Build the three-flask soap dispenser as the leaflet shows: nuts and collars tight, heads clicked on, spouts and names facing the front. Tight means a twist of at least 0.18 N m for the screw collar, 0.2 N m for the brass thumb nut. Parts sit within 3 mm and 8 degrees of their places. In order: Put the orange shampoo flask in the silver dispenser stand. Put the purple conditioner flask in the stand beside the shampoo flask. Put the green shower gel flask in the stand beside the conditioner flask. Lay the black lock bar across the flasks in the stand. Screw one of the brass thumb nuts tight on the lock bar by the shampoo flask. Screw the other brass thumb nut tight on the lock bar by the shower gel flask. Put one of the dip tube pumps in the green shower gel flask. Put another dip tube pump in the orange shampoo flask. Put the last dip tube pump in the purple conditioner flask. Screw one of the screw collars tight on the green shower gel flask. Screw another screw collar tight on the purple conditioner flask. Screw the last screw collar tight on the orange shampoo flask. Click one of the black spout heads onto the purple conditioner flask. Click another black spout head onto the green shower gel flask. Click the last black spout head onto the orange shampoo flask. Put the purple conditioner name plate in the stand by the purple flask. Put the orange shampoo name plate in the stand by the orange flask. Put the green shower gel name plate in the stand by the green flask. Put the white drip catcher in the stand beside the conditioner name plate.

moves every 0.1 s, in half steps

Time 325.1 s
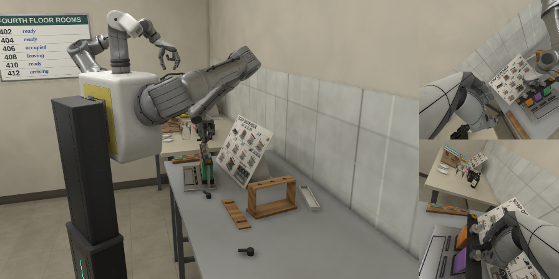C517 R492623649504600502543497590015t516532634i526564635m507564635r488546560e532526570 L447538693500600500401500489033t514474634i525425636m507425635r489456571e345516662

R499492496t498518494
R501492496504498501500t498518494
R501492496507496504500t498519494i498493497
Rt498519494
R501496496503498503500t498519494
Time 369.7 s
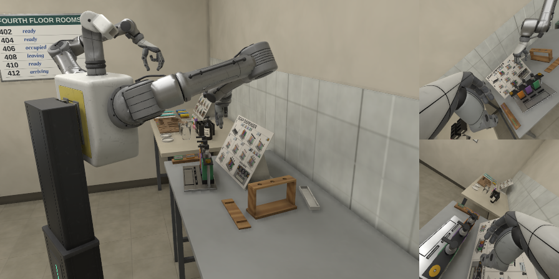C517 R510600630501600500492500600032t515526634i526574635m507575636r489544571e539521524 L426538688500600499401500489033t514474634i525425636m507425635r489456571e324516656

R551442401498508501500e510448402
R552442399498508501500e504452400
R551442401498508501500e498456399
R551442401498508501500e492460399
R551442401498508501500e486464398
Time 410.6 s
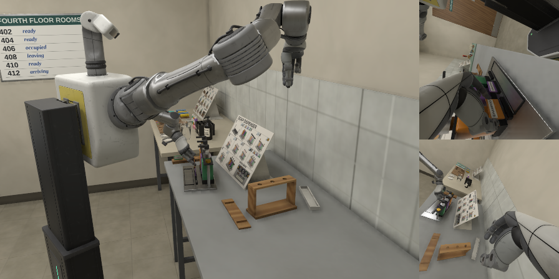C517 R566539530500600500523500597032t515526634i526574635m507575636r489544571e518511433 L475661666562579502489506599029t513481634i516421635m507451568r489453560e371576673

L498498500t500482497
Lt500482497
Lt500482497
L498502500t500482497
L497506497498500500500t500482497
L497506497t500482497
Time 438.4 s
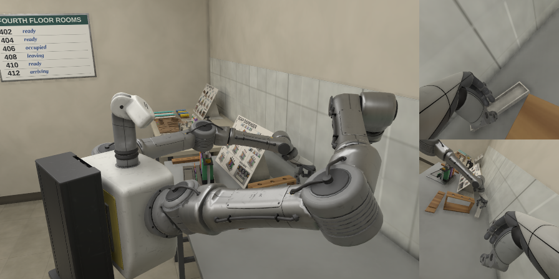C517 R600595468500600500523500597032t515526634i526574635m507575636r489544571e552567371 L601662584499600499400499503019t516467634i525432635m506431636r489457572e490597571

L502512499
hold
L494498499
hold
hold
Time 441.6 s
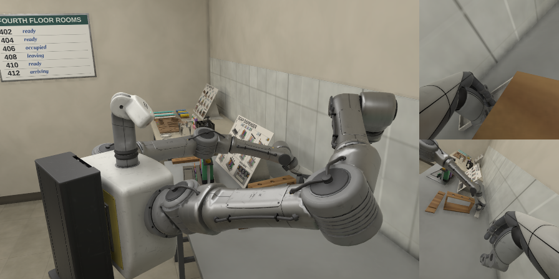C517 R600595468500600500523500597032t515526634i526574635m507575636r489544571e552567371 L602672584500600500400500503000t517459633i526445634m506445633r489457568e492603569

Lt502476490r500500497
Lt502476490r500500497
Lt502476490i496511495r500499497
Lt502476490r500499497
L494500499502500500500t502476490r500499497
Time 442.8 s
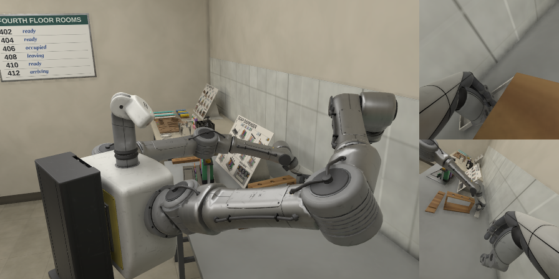C517 R600595468500600500523500597032t515526634i526574635m507575636r489544571e552567371 L602671584500600500400500502000t517459633i526446634m507445634r489453560e492603569

L492450498t502476490
L489418495t502476490
L485398494t502476490e489436510
L483382494t502476490e489426503
L483378494t502476490e492432498
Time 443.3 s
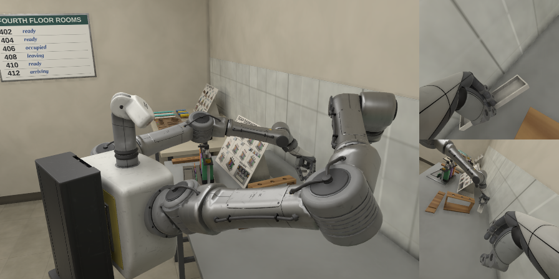C517 R600595468500600500523500597032t515526634i526574635m507575636r489544571e552567371 L600647583500600501400500502000t517459633i526445634m507445634r489453560e488587573

L485376494t502476490e492440492
L483374494t502476490e492444490
L474376496t502476490e485442494
L461384501498498500500t502476490e474438506
L432408510t502476490
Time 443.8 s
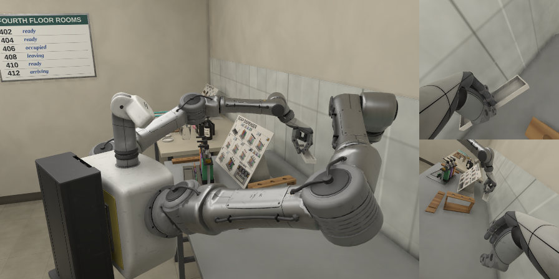C517 R600595468499600500523500597032t515526634i526574635m507575636r489544571e552567371 L593616582501600500400501501000t517459633i526445634m507445634r489453560e481569574

L404438520500498502500t502476490
L384466529500496502500t502476490
L377488531t502476490e392452562
L375498531498498501500t502476490e390460553
L377500529498496501500t502476490
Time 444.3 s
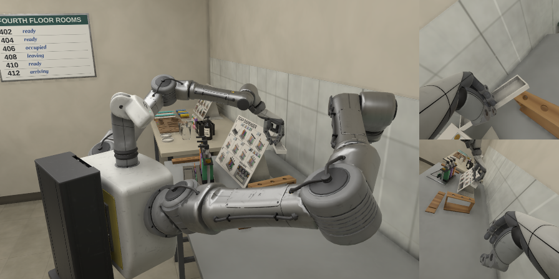C517 R600595469499600500523500597032t515526634i526574635m507575636r489544571e552567371 L566610589501600501400501499000t517459633i526445634m507445634r489453560e452552590

L377500529t502476490
L377500531t502476490
L378502536499496504500t502476490e394494529
L377502538t502476490e394496521
L381500541498498501500t502476490e394506519
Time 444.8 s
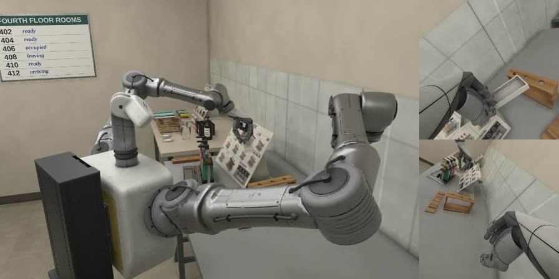C517 R600595469499600500523500597032t515526634i526574635m507575636r489544571e552567371 L531610598500600501400500496000t517459633i526445634m507445634r489453560e421548599

L385500550498498501500t502476490e395516517
L388500561500496502500t502476490e402522513
L392502568499496504500t502476490e407526508
L396502571t502476490e413526503
L396500571500496502500t502476490e418528500
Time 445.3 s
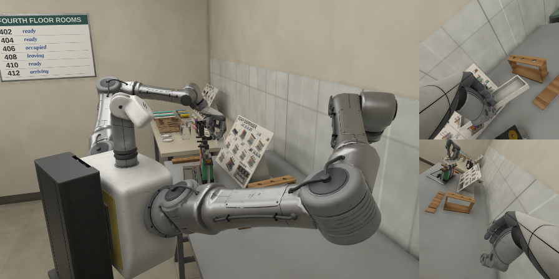C517 R600595469499600500523500597032t515526634i526574635m507575636r489544571e552567371 L503610614500600500400500493000t517459633i526445634m507445634r489453560e393554601

L395500573500496502500t502476490e418530496
L395500573500496502500t502476490e426530492
L395500573t502476490e433528490
L398504572500498502500t502476490e439528489
L405524569500496502500t502476490e449528489
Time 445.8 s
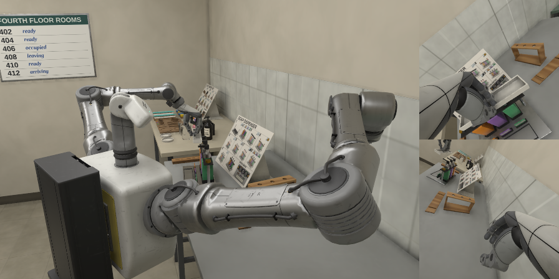C517 R600595469500600500523500597032t515526634i526574635m507575636r489544571e552567372 L476611633500600500401500490000t517459633i526445634m507445634r489453560e372562598

L414550563t502476490
L441582547t502476490
L468606529t502476490
L485618517t502476490
L493620513t502476490
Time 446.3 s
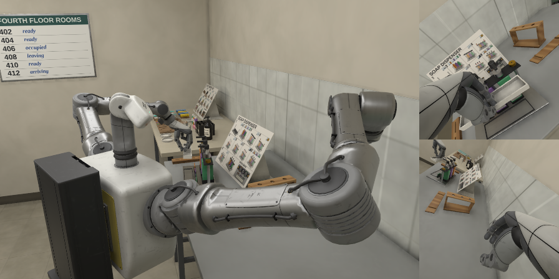C517 R600595469500600500523500597032t515526634i526574635m507575636r489544571e552567372 L465633642499600499401499489000t517459633i526445634m507445634r489453560e366569598

L495618511502498500500t502476490e524512518
L496612509t502476490e530512520
L496592507t502477490e528516519
L497572505t502477490e525516516
L497546503t502477490
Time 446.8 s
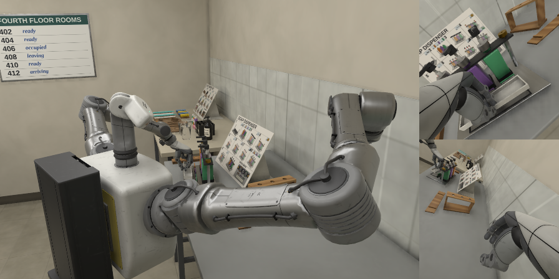C517 R600595469500600500523500597032t515526634i526574635m507575636r489544571e552567372 L464660645498600499401498488000t517459633i526445634m507445634r489453560e372573603

L498526500t502476490
L498512500t502476490
Lt502477490
Lt501477490
Lt501477490
Lt501476490
Lt501476490
L500498498t501477490
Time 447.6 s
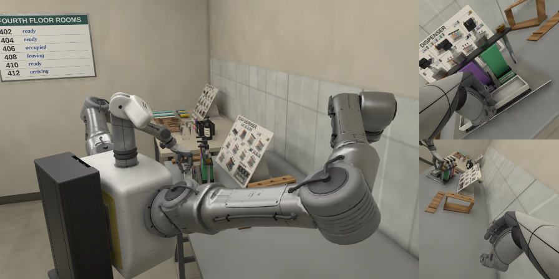C517 R600595469500600500523500597032t515526634i526574635m507575636r489544571e552567372 L464664646499600500401499488000t517459633i526445634m507445634r489453560e373574604

L503498497t501477490
L502498499t501477490
Lt501477490
Lt501477490
Lt501477490
L499500498502500499500t501477490
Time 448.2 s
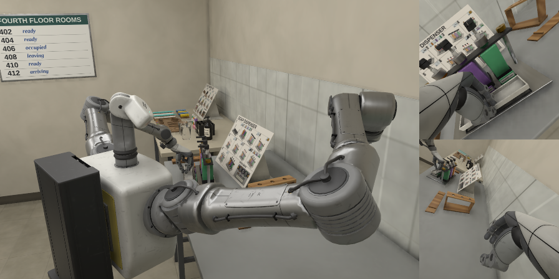C517 R600595469500600500523500597032t515526634i526574635m507575636r489544571e552567372 L465664646499600500401499488000t517459633i526445634m507445634r489453560e373574604

L498506501508500492500t501477490i496512494
L499510504511500488500t501477490
L498512501508500492500t501477490
L499510498t501477490
L500506492t501477490
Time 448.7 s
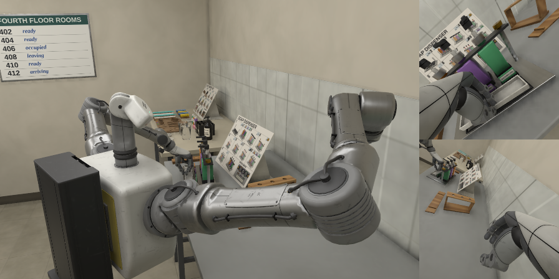C517 R600595469500600500523500597032t515526634i526574635m507575636r489544571e552567372 L465667646504600506401505488000t517459633i526446634m507445634r489453560e371575603

L500502490498500500500t501477490
L498502493496500499500t501477490
L499504498494500499500t501477490
L500506500494500501500t501477490
L500504500494500501500t501477490
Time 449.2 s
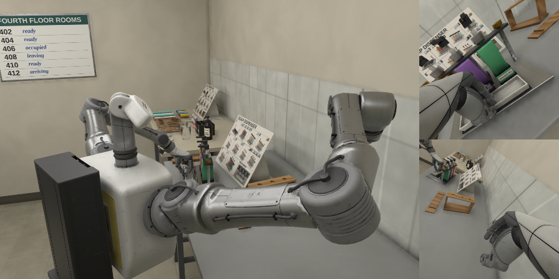C517 R600595469500600500523500597032t515526634i526574635m507575636r489544571e552567372 L465669646505600502401505488000t517459633i526446634m507445634r489453560e372576604

L499500498496500499500t501477490
Lt501477490
Lt501477490
L499500498t501477490
Lt501484494i497508496m499507496
Lt500496499i499502499m500502499
Lt500501500i500499500m500499500
hold
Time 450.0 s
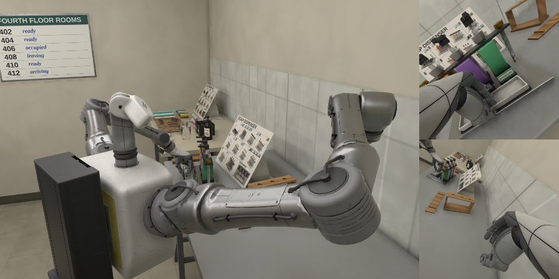C517 R600595469500600500523500597032t515526634i526574635m507575636r489544571e552567372 L465669646505600501401505488000t517460634i526444634m507444634r489453560e372576604

Lt500501500i500499500m500499500
Li500499500m500499500
Lt500503500i501496500m500496500
Lt499505500i501491500m500493500r500502504
Lt499505500i500489501m500493501r500501505
Lt500502500i500489501m500495501r500501506
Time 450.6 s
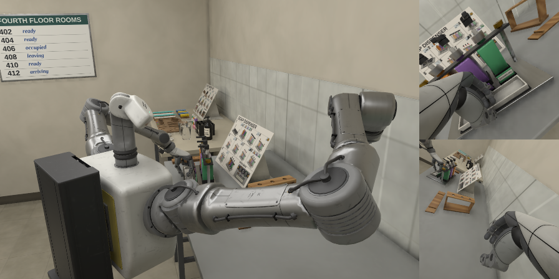C517 R600595469500600500523500597032t515526634i526574635m507575636r489544571e552567372 L465669646505600501401505488013t516466634i526435634m507437634r489455564e372576604

Li499492501r500501506
Lt500499501i499495501m500498501r500501505
Lm500498501r500502504
Li499500501m500497501
Lt500499500i499501501
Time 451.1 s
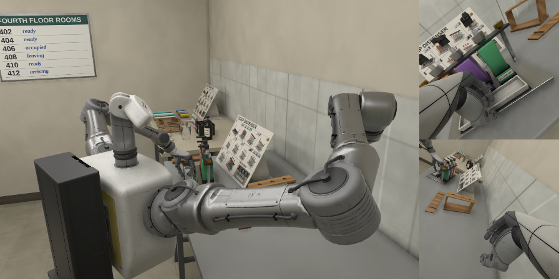C517 R600595469500600500523500597032t515526634i526574635m507575636r489544571e552567372 L465669646505600501401505488017t516465635i525430635m507435635r489457571e372576604

Li500502501
Li500502500
L498496500t500503500i500500499m500497501
L496476499t499506500i500495499m500495500
L494450492t499509500i500492500m500491500
L486428474t498510499i501490500m500490499
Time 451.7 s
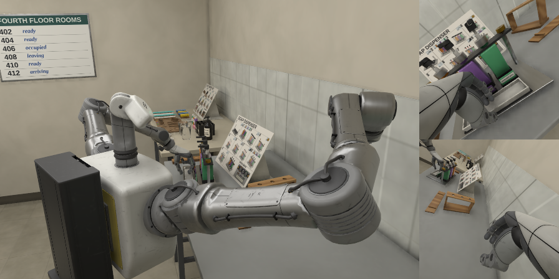C517 R600595469500600500523500597032t515526634i526574635m507575636r489544571e552567372 L465666646505600500401505488023t515469635i525429635m507430636r489457571e370575603

L478416455t498510500i501492500m500491500
L472406446
L469404441
L470404439t500501500m500499500
L473410444
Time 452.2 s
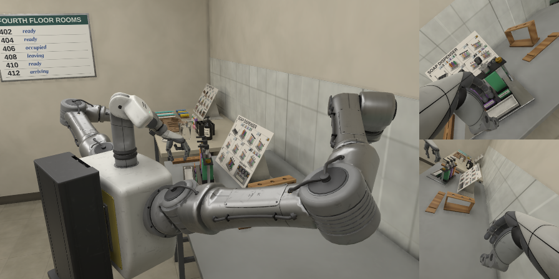C517 R600595469500600500523500597032t515526634i526574635m507575636r489544571e552567372 L458640632506600502401506488044t514480635i526419635m507419636r489457571e353574591

L479428453
L482446465498500501500
L487464476
L493476486
hold
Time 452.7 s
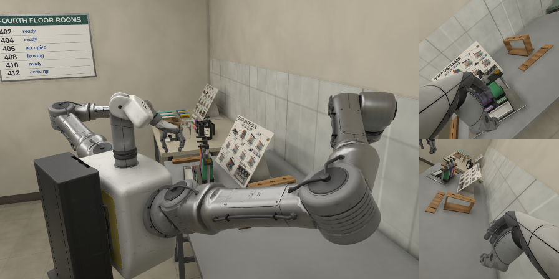C517 R600595469500600500523500597032t515526634i526574635m507575636r489544571e552567372 L454627624505600501401505487044t514480634i526419635m507419636r489457571e346575586

hold
hold
hold
hold
hold
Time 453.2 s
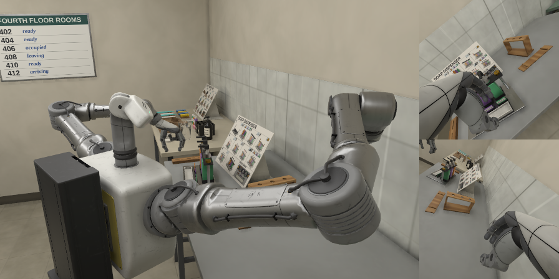C517 R600595469500600500523500597032t515526634i526574635m507575636r489544571e552567372 L454627623505600501401505488044t514480634i526419635m507419636r489457571e346575586

hold
L499498498
hold
hold
hold
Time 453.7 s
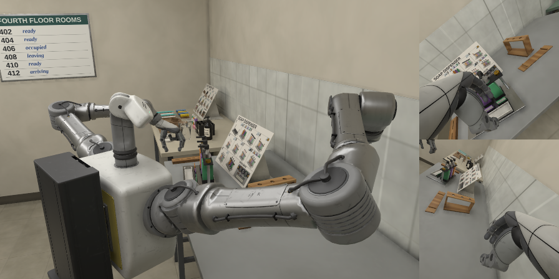C517 R600595469500600500523500597032t515526634i526574635m507575636r489544571e552567372 L454627623505600501401505488044t514479634i526419635m507419636r489457571e346575586

done
